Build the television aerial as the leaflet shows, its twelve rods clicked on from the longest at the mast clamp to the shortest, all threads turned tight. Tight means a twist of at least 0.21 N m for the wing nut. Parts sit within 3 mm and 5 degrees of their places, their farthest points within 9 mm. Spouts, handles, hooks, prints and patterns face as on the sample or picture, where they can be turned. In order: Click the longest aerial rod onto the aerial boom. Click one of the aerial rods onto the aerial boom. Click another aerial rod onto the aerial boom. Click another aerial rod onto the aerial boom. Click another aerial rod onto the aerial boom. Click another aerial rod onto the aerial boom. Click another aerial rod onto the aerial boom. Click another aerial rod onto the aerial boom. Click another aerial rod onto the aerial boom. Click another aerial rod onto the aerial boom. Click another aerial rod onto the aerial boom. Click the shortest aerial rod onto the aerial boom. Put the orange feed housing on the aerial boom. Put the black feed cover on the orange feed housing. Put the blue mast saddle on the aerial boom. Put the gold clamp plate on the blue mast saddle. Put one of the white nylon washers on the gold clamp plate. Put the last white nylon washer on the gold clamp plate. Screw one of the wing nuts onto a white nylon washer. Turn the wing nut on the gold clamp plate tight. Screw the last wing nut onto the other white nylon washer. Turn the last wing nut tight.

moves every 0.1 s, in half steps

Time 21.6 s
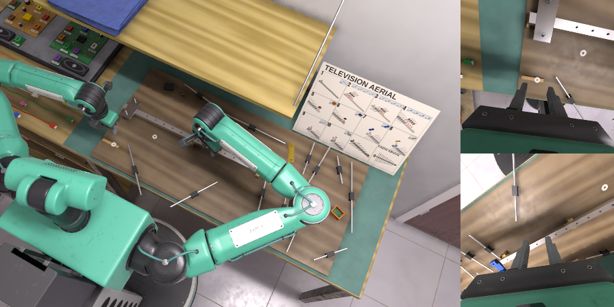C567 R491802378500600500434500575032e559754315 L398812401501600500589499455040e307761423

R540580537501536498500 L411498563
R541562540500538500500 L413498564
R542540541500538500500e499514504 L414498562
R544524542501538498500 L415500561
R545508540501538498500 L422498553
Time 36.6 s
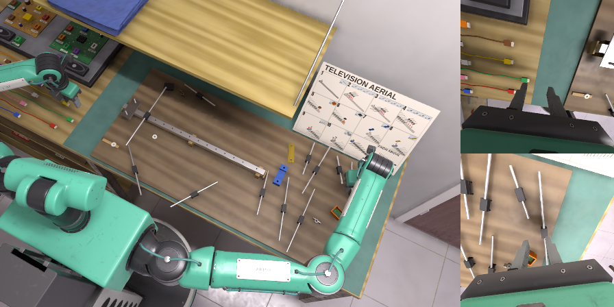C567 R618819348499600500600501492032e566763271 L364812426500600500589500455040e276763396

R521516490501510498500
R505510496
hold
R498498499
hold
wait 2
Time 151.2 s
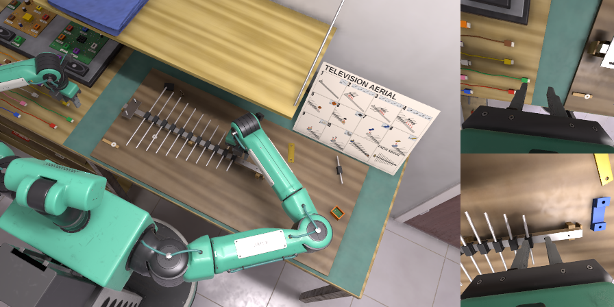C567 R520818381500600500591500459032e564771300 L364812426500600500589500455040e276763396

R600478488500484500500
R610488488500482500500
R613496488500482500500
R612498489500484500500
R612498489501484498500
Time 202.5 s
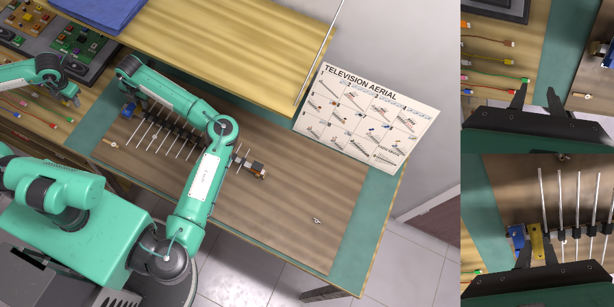C567 R424814428500600499590499457023e498763373 L364812426500600500589500455040e276763396

R446498512502504501500
R458500508
R476504503502502501500
R490506500
R497504498
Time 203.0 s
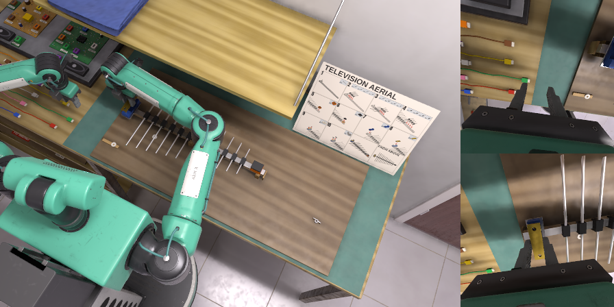C567 R414815431500600500589500455023e489764376 L364812426500600500589500455040e276763396

R499500497
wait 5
R502496497
hold
hold
hold
R501502496
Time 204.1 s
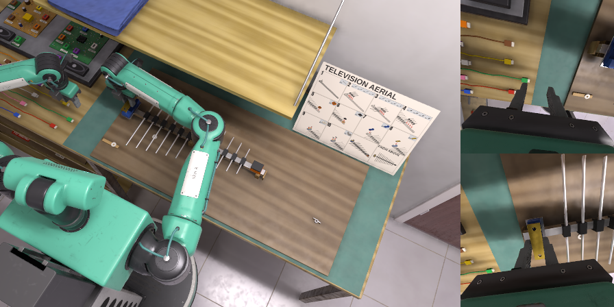C567 R414815431500600500589500455023e489764376 L364812426500600500589500455040e276763396

R499508494
R501510496
R501510496
hold
hold
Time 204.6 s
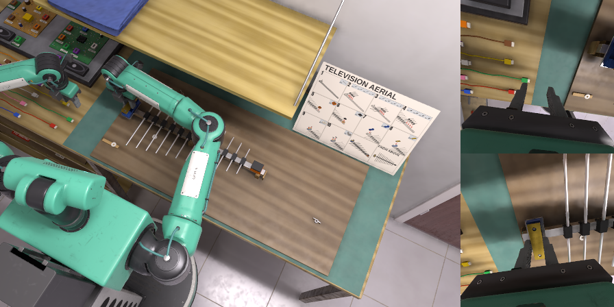C567 R414818430500600500589500455023e490765376 L364812426500600500589500455040e276763396

R501498498
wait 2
R501504496
R501510496
R501510498
R501508498500500500511
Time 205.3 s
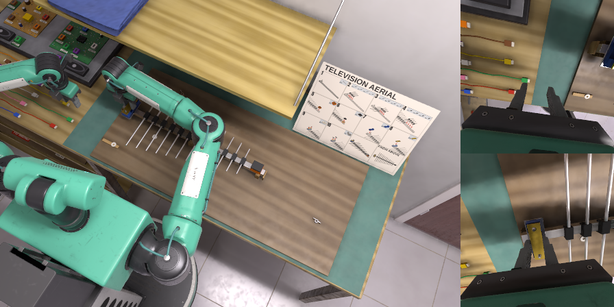C567 R414820430500600500589500455023e490766376 L364812426500600500589500455040e276763396

hold
hold
hold
hold
R502486497 L508498496500496500500e505494506
R507474493500498500500 L515498493500492500500e511494515
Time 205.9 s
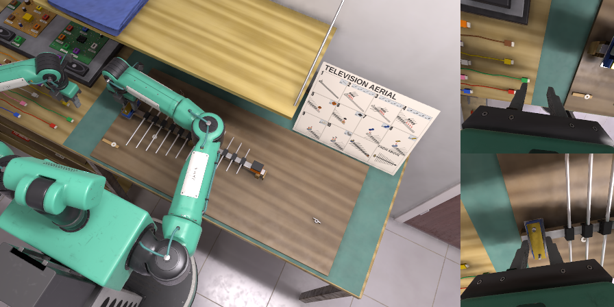C567 R414820430500600500589500455034e490766376 L364812426500600500590500456040e276763397

R531468480500494500500 L530498489500484500500
R556472464500488500500 L543498483500474500486
R583476450500482500500 L556496482500466500500
R596484442500480500500 L562498480500464500500
R599490437499478502500 L564498478500462500500
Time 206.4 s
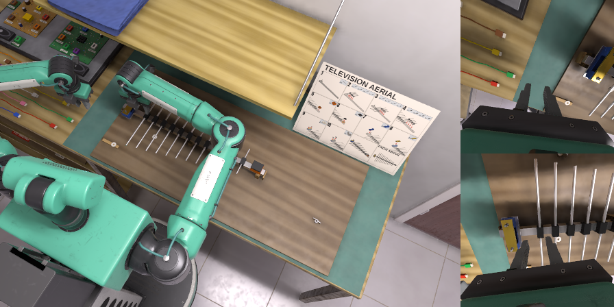C567 R430814421500600501594500466034e508762370 L376812422500600500598500479026e285763406

R599494437497478501500 L562498480500460500500
R599498437498478499500e554502471 L562498480500460500500e558486547
R599500437500478500500e590506436 L562498480500460500500
R600498435501478503500 L562496480501460498500
R603498435499478502500 L565498479501462498500
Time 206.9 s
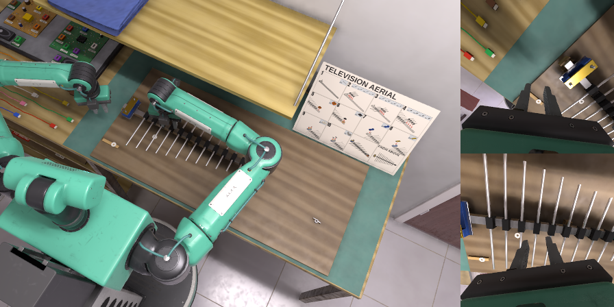C567 R456813405500600501599500486034e533763353 L392812418500600500599500516026e300761419

R599498437498476499500 L564498478500462500500
R598500439498478499500 L562498480498460499500
R598498439500478500500 L562498480499460497500
R599498437500478500500 L562498480501462498500e567492529
R599498437500478500500e560498395 L564498478500462500500
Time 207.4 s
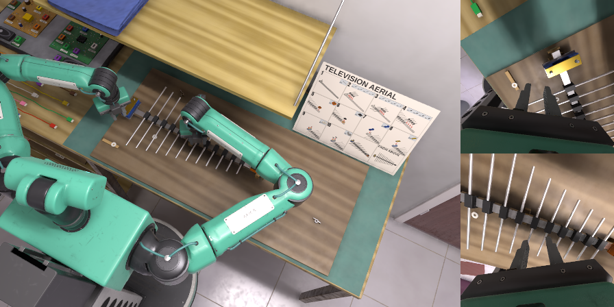C567 R483813389500600501600500507034e553764328 L409812413500600500587500549026e318760428

R599498437497478501500 L564498478500460500500
R598496439497478501500 L562498480500460500500
R596500437500478500500 L561502481500462500500
R597498440500478500500 L561506481499462497500
R598498439500478500500 L560512480499462497500
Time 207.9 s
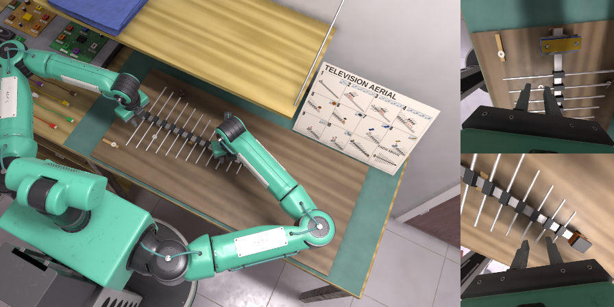C567 R509813373500600500596500527034e564764298 L426813408500600500564500577026e337759433

R595500439500478500500 L553522483500464500500
R595500439500478500500e507494394 L546532486500470500500
R597498440500478500500 L527534489501482498500
R597496440500478500500 L509530494501492498500
R595498439498478499500 L499516497
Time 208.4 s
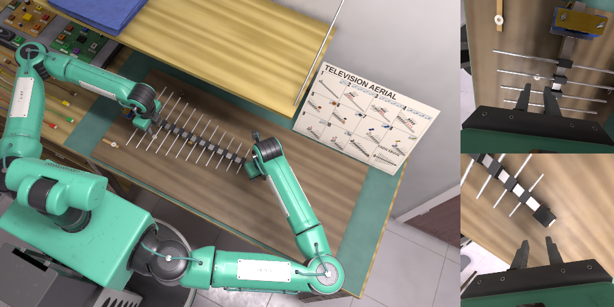C567 R536813356499600500589501546034e566764269 L436821405499600500545500589026e349763435

R595498439499478497500
R595498439501478498500
R595498439500478500500 L497498501
R595498439500478500500
R597500440500478500500
